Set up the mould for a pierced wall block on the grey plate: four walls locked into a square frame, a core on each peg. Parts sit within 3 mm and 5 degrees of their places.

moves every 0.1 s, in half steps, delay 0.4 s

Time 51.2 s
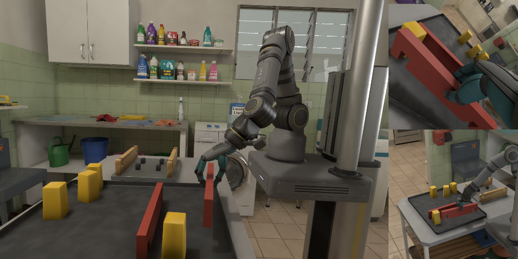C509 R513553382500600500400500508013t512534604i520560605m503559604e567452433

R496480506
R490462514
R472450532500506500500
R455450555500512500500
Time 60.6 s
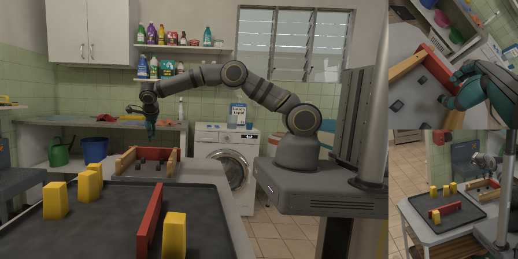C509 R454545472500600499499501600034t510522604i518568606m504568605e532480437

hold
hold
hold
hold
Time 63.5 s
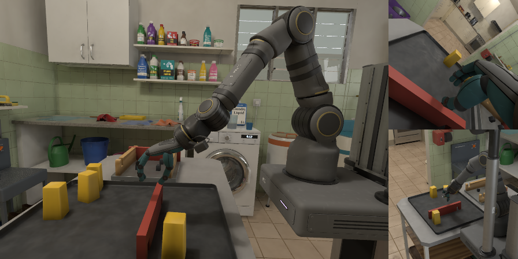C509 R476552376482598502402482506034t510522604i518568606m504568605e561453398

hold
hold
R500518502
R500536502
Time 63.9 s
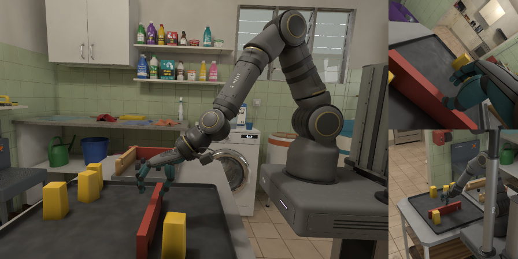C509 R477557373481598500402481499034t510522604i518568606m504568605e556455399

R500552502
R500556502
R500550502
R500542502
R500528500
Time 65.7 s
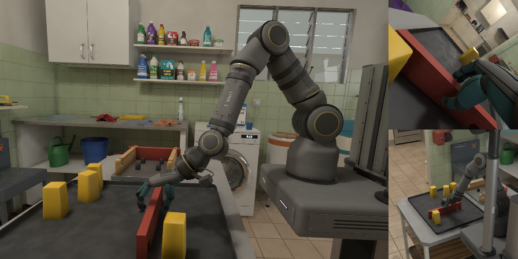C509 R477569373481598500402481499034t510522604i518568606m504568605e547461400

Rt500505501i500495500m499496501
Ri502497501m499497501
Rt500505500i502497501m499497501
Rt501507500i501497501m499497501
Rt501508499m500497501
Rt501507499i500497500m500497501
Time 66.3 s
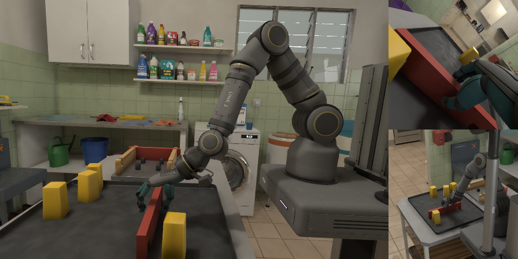C509 R477569374481598500402481499032t510522604i518567606m504567605e546462400

Rt501510498i500497500m500497501
Rt501507498i500497500m500496500
Rt502509497i500497500m500496500
hold
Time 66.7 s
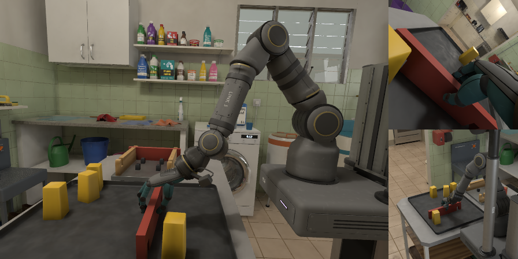C509 R477569374481598500402481499021t511529605i519563607m502563607e546462400

Rm500496500
Rt501508497
hold
hold
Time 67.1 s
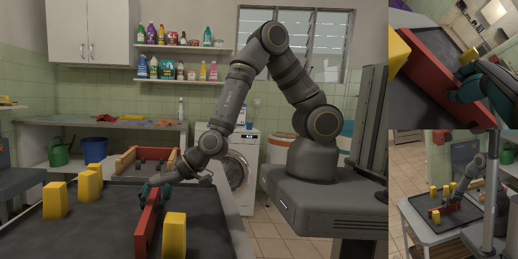C509 R477569374481598500402481499015t511534604i519562607m503561608e546462400

R500488502
R500476502
R500460502
R500446502
R500434502
R500424502
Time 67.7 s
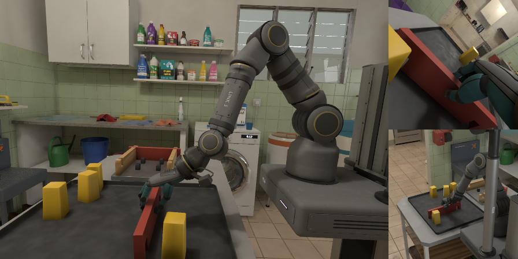C509 R477569374481598500402481499014t512535603i520562607m502561609e547461400

R500424500
R500430500
R500452500
hold
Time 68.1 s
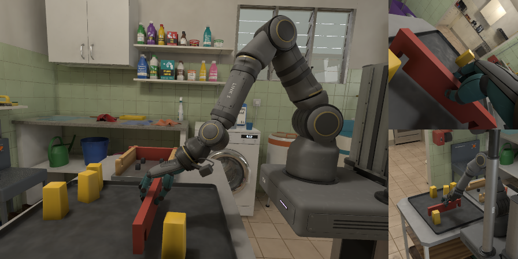C509 R477562374481598500402481499014t512535603i520562607m502561609e552458400

R500488500
hold
hold
hold
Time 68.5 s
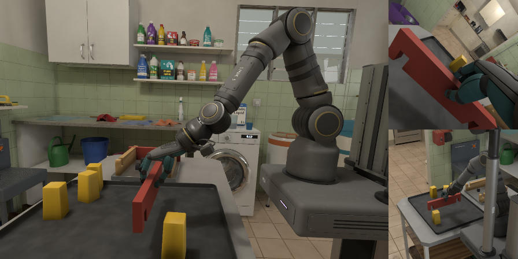C509 R477551374481598500402481499014t512535603i520562607m502561609e561453399

R498482508
R496464516500502500500
R488450538500510500500
R481448562500520500500
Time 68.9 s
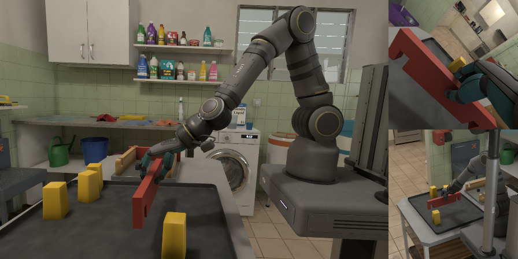C509 R477550374481598500402481499014t512535603i520562607m502561609e562453399

R473460588500538500500
R467472604500554502500
R465484612500566502500
R465492612500574500500
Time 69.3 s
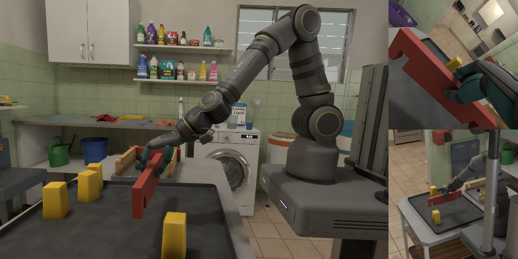C509 R477545377481598500402481501014t512535603i520562607m502561609e565451399

R467496608500576500500
R467498604502578500500
R469500600502578500500
R469500596502578500500
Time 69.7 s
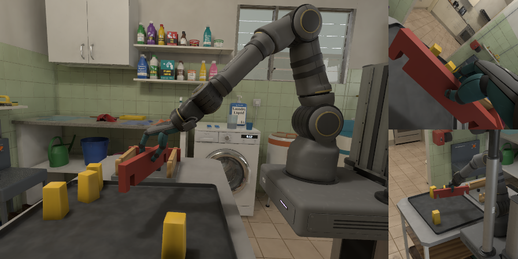C509 R472541390481598504405481523014t512535603i520562607m502561609e566451400

R469500596502578500500
R469498598502578502500
R469500600502578502500
R467500604502578502500
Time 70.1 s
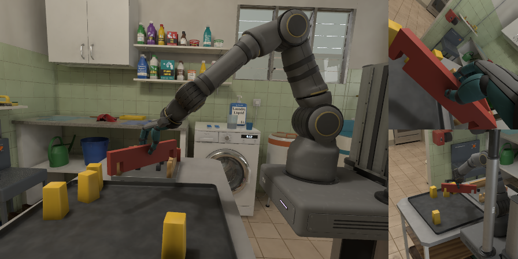C509 R466541408485598512425481563014t512535603i520562607m502561609e559454400

R467500608502574500500
R465502610500568500500
R469508606500558500500
R471516596500546500500
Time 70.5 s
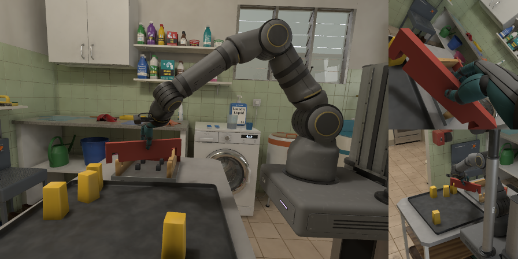C509 R462541424491598518457480588014t512535603i520562607m502561609e549460401

R477524576
R482530554502514502500
R490524532
R496514516
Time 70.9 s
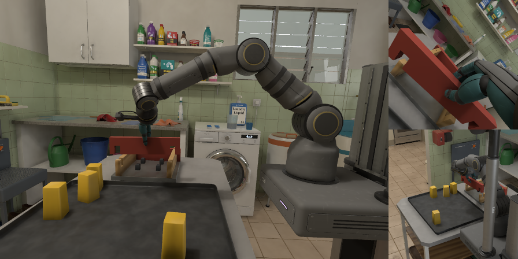C509 R457541440499598520491480598014t512535603i520562607m502561609e537471404

hold
hold
hold
hold
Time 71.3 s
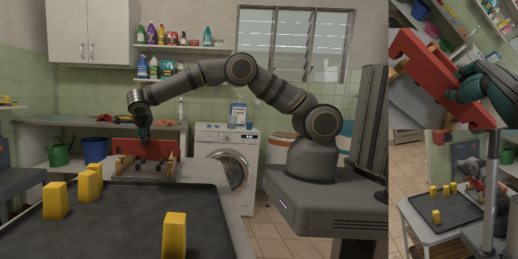C509 R454546449500598520500480598014t512535603i520562607m502561609e531480407

hold
hold
R502498500
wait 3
R500508500
R500518500
R500532500
R500538500
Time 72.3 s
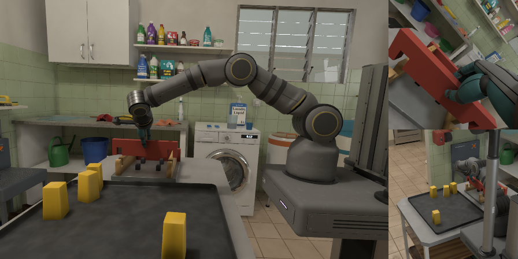C509 R454546449500598521500479598014t512535603i520562607m502561609e531480407

R500540500
R500538500
R500532500
R502528500
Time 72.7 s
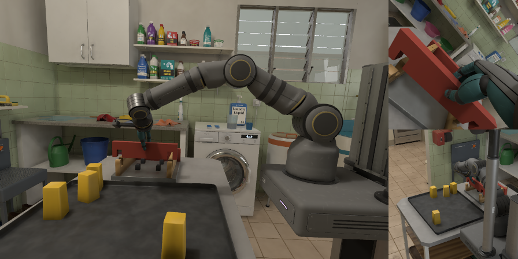C509 R454549449500598521500479598014t512535603i520562607m502561609e530481407

R500522500
R500520500
R500522500
R500526500
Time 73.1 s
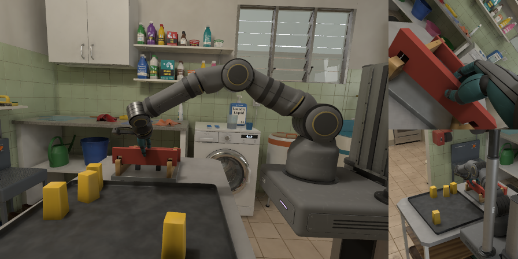C509 R454555449500598521500479598014t512535603i520562607m502561609e529483407

R502530500
R502530502
R502530502
R500524502
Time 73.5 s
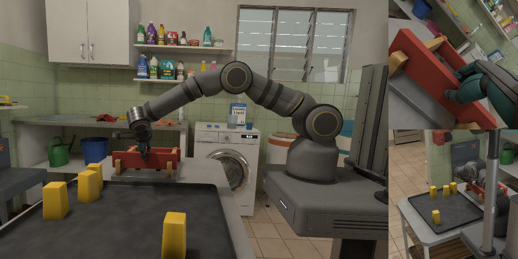C509 R454559449500598521500479598014t512535603i520562607m502561609e528485407

R500516500
hold
R500502500
hold
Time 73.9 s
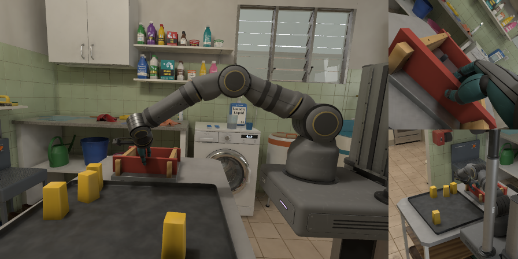C509 R454564449500598521500479598014t512535603i520562607m502561609e527488407

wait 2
Rt499495500i500508500m500507501
Rt499491501m500508501
Rt500489502i499508500m500508501
Rt499489502i500508500m500506500
Rt498490501i499507500m501503499
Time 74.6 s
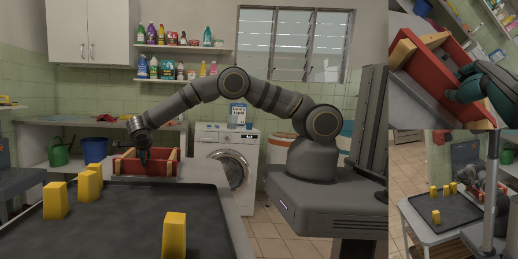C509 R454565449500598521500479598014t512535603i520562607m502561609e526489407

Rt498492500i499504499m501503499
Rt498493499i499503499m501503499
Rt499494499i499503499m500503499
Rt498493499m500503499
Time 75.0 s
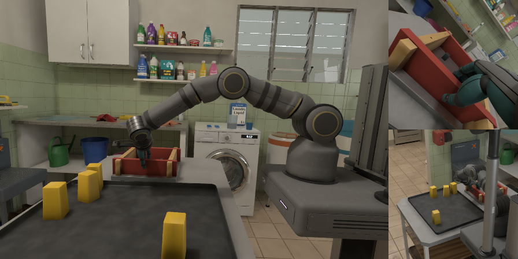C509 R454565449500598521500479598033t511525605i519572607m502570610e526489407

Rt499493500i500503499m500503499
Rt499495500m500503499
Rm500503498
Rm500503499
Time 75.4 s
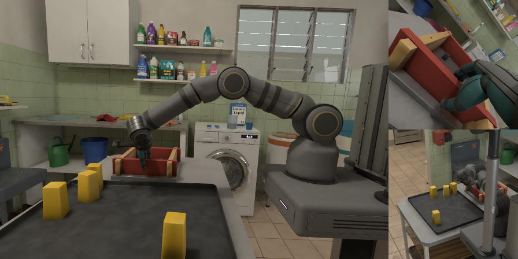C509 R454565449500598521500479598046t509516605i518577606m503574609e526489407

Rm500503499
R500496500m500502499
R500476500
R500450500
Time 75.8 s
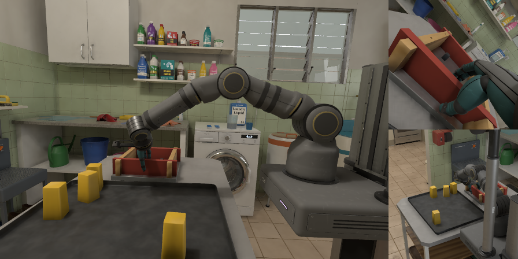C509 R454565449500598521500479598055t508510604i518580606m503577607e526489407

R498416498500494500500
R494396488500484498500
R474400458500466494500
R453420422502448492500
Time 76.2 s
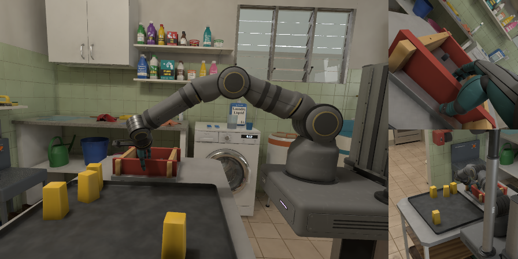C509 R454564449500598521500479598057t508510604i518580606m503580606e526489407

R437450399504434490500
R433474391504426490500
R435490393506424490500
R437496397506422492500
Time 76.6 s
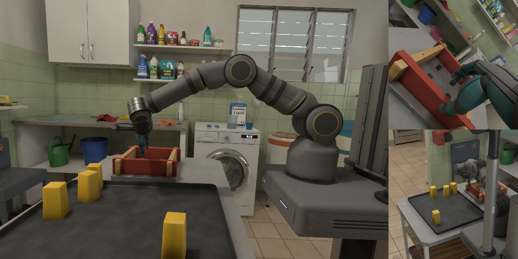C509 R452550446499598521490480597057t508510604i518580606m503580606e530481406

R439500400508422492500
R441500402508422494500e502498496
R443500404508424494500
R443500406508424496500
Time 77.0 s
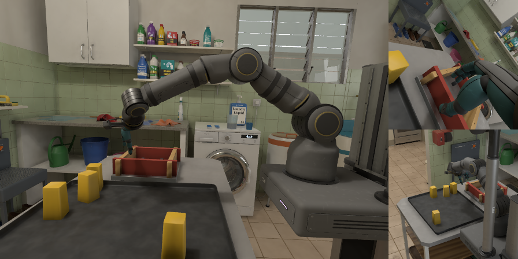C509 R442545429497597522454479586057t508510604i518580606m503580606e532478402

R443500404510422496500
R441500402510422498500
R437498399510424498500
R435500397510426500500
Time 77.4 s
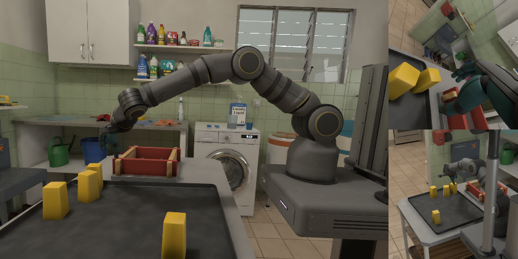C509 R433545414491597524422478559057t508510604i518580606m503580606e532477400

R435504397508432500500
R441512404508440502500
R451522424504454502500
R464532446504466502500
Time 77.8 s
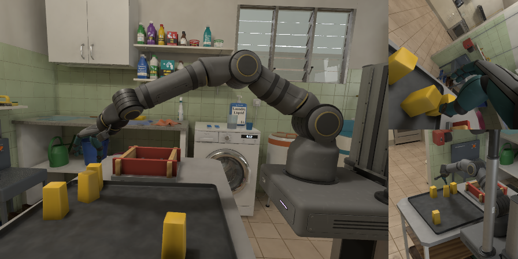C509 R425545401484596525406478526057t508510604i518580606m503580606e530480400

R478528470502480502500
hold
hold
hold
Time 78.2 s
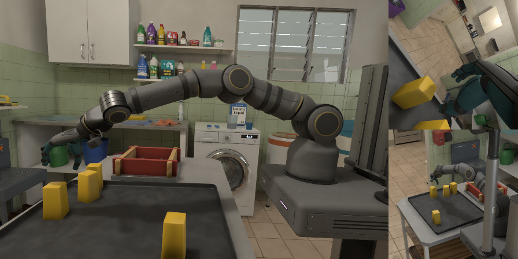C509 R414547384476594522403478490057t508510604i518580606m503580606e526490399

hold
R500518502
R502536502
R502552502
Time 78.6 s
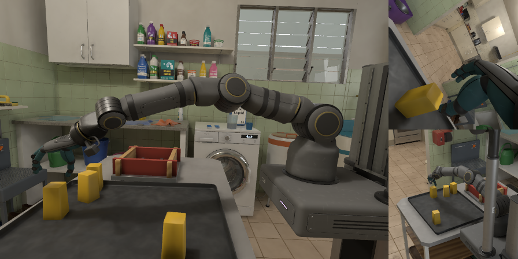C509 R412550381474594521404477484057t508510604i518580606m503580606e524496398

R502554500498498500500
R502550502
R500542502
R500528502
hold
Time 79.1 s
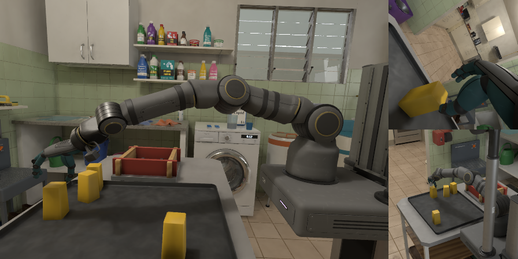C509 R412554381474594521404477484057t508510604i518580606m503580606e523497398

hold
hold
hold
Rt502511500i500492501m500493500
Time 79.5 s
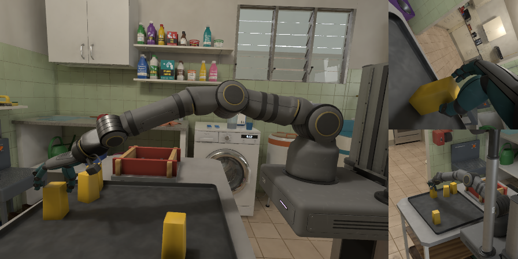C509 R412561381474594520404477483057t508510604i518580606m503580606e523501397

Rt500509501i501492501m500494501
Rt500509500i502496501m499497501
Rt501509500i502497501m499497502
Rt502511499i501497501m499497501
Rt502511499m500497502
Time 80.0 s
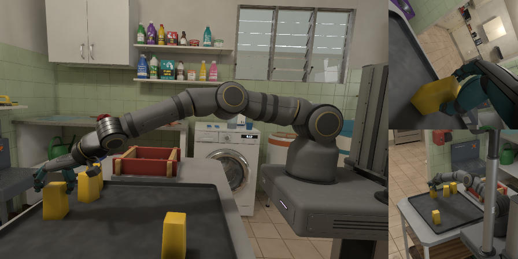C509 R412562381474594520404477483050t508514605i518576606m503577606e523501397

Rt503511499i500495501m500496501
Rt503511498m500496501
Rm500495500
Rt503511498m500495500
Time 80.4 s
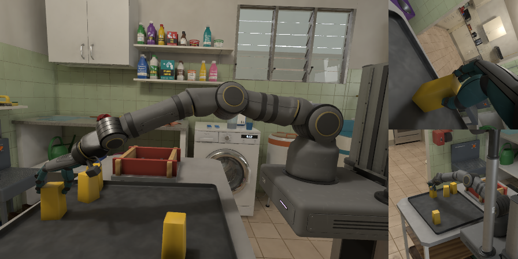C509 R412562381474594520404477483040t509521605i520574607m502573607e523501397

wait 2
R500488500
R500476500
R500458500
R500444502500500500500
R500432502
R500424502
